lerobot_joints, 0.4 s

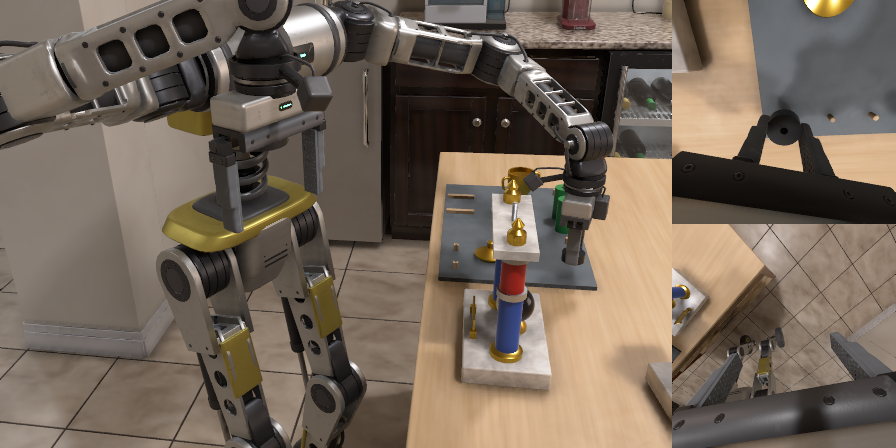R joints 114 66 -90 105 -74 109 -138, 393 -320 366, 0 0 -100, 0 -100 0, 110. L joints 70 51 -88 81 -101 74 -135, 488 316 58, 0 0 -100, -24 97 0, 37. Torso joints 465. Camera 886 -790 668, -59 68 -44, 76 65 -3
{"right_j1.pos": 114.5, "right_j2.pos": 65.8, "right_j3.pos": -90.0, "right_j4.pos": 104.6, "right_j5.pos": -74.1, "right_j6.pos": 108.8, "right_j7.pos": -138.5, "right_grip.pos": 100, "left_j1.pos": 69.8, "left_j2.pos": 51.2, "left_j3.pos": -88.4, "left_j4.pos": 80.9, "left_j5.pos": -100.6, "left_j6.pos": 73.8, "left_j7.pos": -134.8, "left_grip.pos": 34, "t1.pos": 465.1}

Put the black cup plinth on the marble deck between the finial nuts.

{"right_j1.pos": 114.5, "right_j2.pos": 65.8, "right_j3.pos": -90.0, "right_j4.pos": 104.6, "right_j5.pos": -74.1, "right_j6.pos": 108.8, "right_j7.pos": -138.5, "right_grip.pos": 100, "left_j1.pos": 77.0, "left_j2.pos": 46.8, "left_j3.pos": -84.8, "left_j4.pos": 84.2, "left_j5.pos": -97.9, "left_j6.pos": 84.7, "left_j7.pos": -111.7, "left_grip.pos": 25, "t1.pos": 465.1}
